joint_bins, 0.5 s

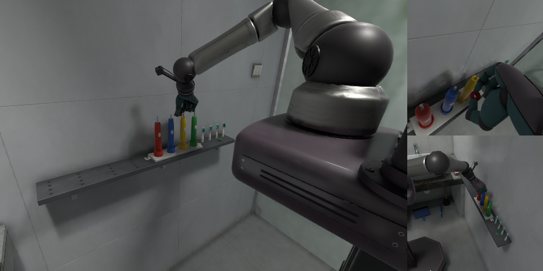R joints 45 65 61 104 64 -65 -45, 609 -84 189, 24 10 -97, 49 -87 3, 8, tips 17 30 107, 18 62 108, 6 44 65, -10 42 58, -22 41 52. Torso joints 928. Base. Camera -24 394 415, 66 -66 -37, -69 -72 6

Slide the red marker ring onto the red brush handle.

77 142 129 83 151 88 149 9 128 127 128 128 129 128 128 128 130 128 127 130 128 127 129 128 128 128 128
